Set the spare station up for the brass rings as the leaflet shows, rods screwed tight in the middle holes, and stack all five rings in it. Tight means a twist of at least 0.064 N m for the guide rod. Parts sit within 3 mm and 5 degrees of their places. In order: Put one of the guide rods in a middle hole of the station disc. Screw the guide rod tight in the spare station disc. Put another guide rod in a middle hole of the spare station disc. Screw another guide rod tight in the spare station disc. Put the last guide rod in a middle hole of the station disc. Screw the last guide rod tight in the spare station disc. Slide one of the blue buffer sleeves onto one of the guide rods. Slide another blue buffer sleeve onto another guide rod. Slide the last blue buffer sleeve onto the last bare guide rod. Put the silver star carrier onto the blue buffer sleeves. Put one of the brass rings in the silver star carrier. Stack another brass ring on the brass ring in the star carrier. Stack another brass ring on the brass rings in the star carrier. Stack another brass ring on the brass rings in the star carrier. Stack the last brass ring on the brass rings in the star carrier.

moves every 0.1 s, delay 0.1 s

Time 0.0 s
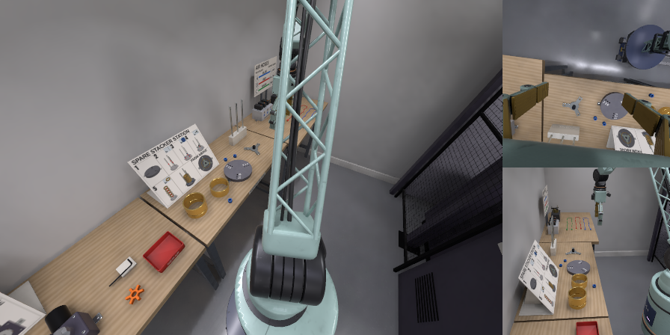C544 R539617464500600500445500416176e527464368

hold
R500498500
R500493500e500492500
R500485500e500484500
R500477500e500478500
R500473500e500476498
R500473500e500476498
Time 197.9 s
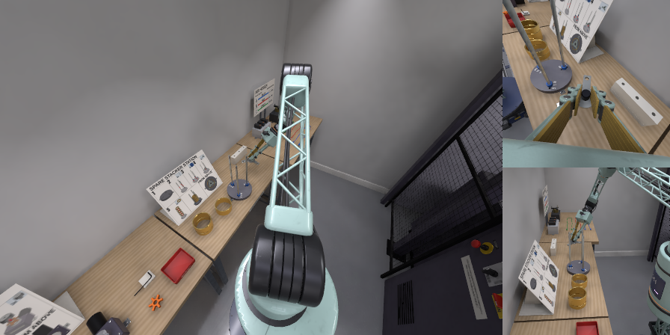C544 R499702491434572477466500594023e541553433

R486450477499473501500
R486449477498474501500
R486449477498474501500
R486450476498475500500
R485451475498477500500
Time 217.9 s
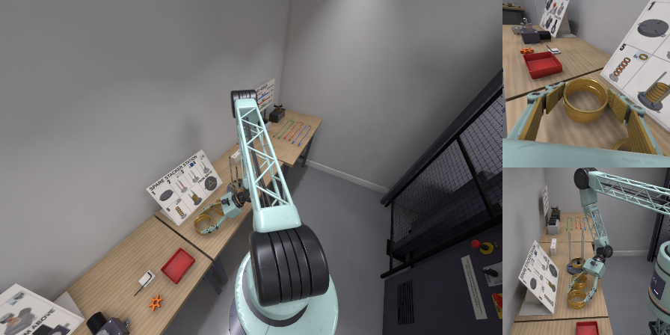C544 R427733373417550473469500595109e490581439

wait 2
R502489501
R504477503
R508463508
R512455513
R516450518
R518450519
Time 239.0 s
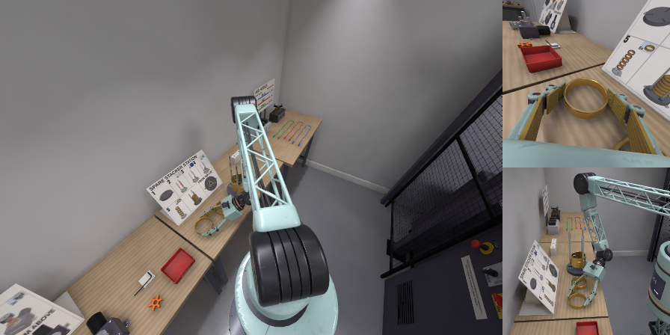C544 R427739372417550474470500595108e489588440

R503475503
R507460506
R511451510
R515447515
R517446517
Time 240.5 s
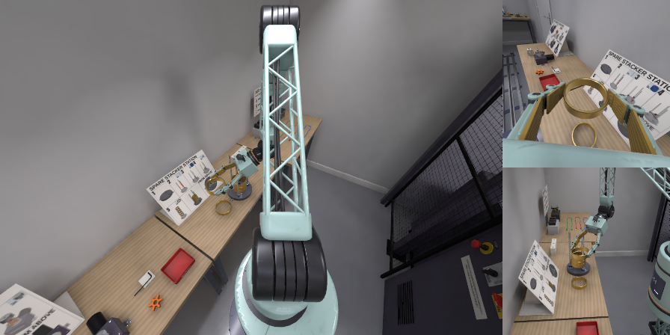C544 R451673400419551471467500594108e519514417

R521464540500497501500
R521465542500497501500
R523468543500496502500
R525472544500495502500
R527480546500495502500
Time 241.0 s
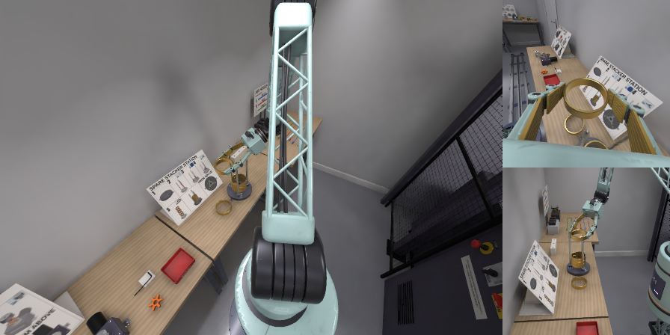C544 R463655420421551465460501592108e526502409

R528489547500496502500
R527502543501498502500
R522511537501499502500
R514515524
R507515514
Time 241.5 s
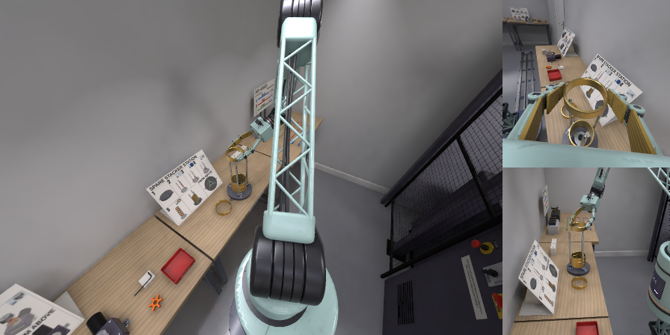C544 R476653440424550459453500588108e532509413

R503511505501501500500
R501507502
hold
R499501500
hold
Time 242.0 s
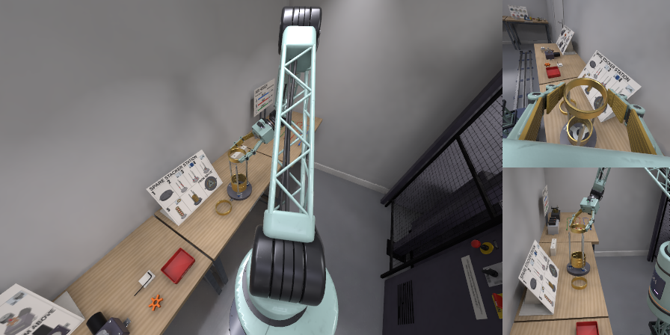C544 R478658443423550460454500589108e534515417

hold
R501505501
R501511501
R501517501
R500520500
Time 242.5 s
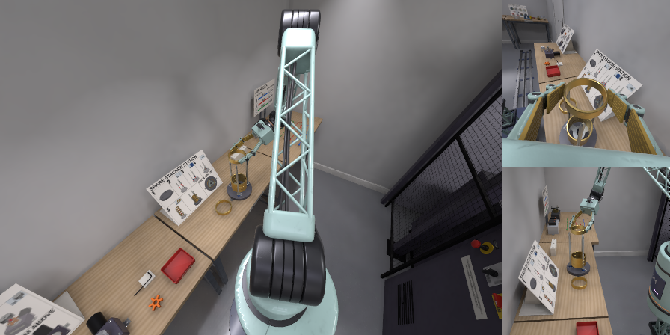C544 R478661443423550460453500589108e534516418

R500523499
R500528500
R500538500
R500547500
R500554500
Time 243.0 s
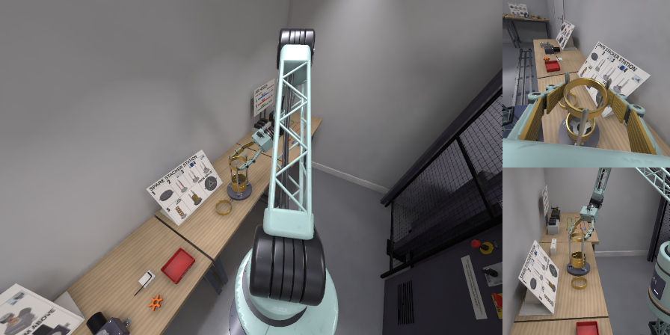C544 R478677443423549459453500588108e535528424

R501555500
R501550500
R500543500
R500531500
R500521500
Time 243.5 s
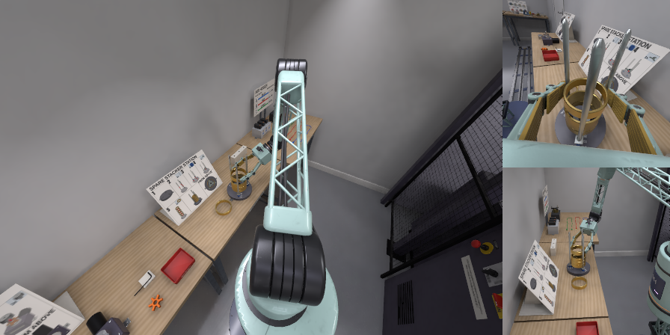C544 R478702443423549459453500588108e537550433

R501511500
R500507499501500499514
R500503500
hold
hold
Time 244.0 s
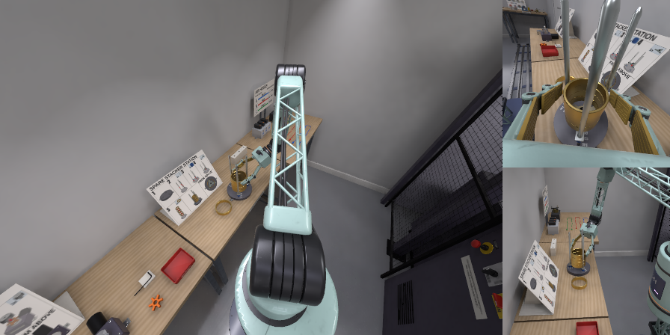C544 R478707443423550460453499588121e537555435

hold
hold
R509494504500499500500
R519486509500496500500
R527472511500488500500
R526461510500479500500
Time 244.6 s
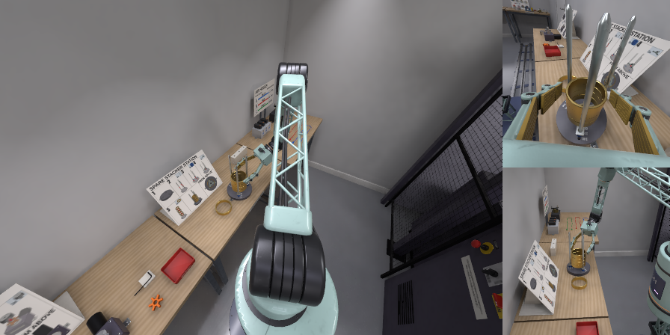C544 R483703446425550457450499587122e538554434

R521452506499471499500
R516448501499465499500
R509448497499462500500
R505450494498461500500
R502453492497461499500
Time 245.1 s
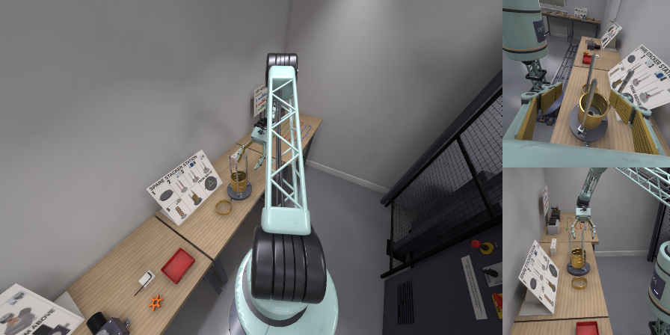C544 R492679447456552426413498550122e527546433

R498457491497461499500
R496461490497461499500
R494465489497461499500
R492471488497461499500
R491476487498460498504
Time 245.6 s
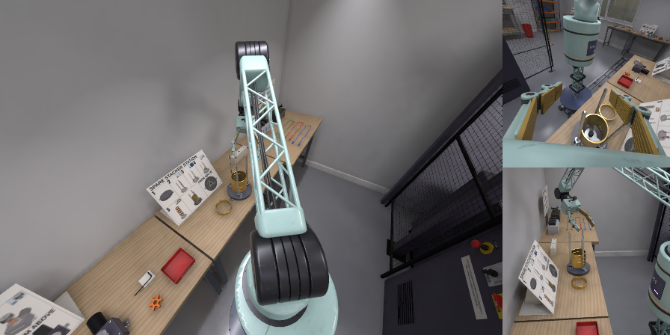C544 R491658442509552415401499488122e498536428

R490483485498461498500
R489489484499461498500
R489496484499461499500
R488501483500461499500
R488510482501462499500
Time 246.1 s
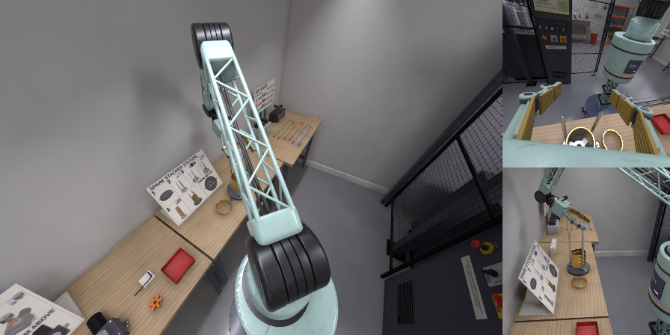C544 R486652434560550438428499430126e467523415

R485517481501462500500
R482526479501462500500
R479533477501462501500
R477541476501463501500
R475545476500465502500
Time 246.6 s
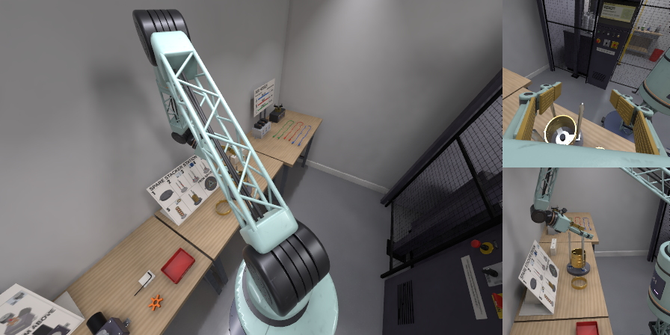C544 R479662425585549482479500402126e438516395

R474548475500467502500
R474548476500470502500
R475549477499472502500
R475550479499473503500
R476550480499474503500
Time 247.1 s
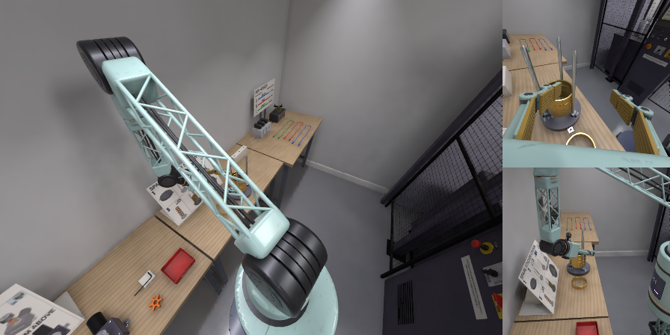C544 R466689412580548535540500408126e407529378

R476550479499475502500
R476550481499476502500
R478550482499477502500
R481547485498479502500
R484542488498482502500
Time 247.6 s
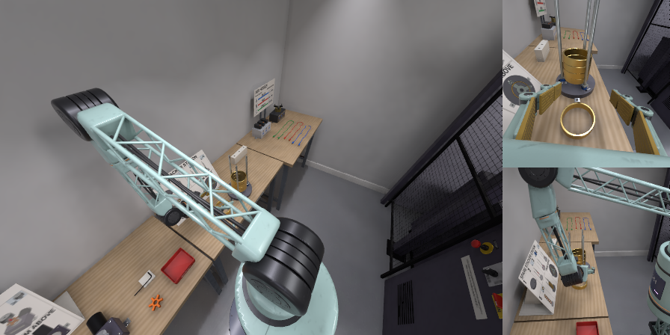C544 R455712403561548563572500430126e383556363

R489532493499488502500
R495522497499493501500
R498513501499496501500
R500508501
R500503501499499501500
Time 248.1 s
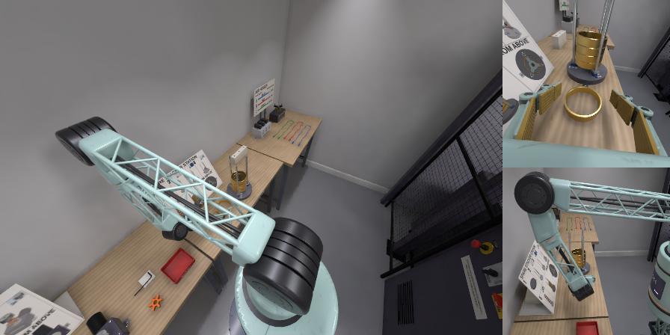C544 R450728400547549573584500446126e375575358

hold
hold
hold
R501508504500500500497
R503515507500500500496
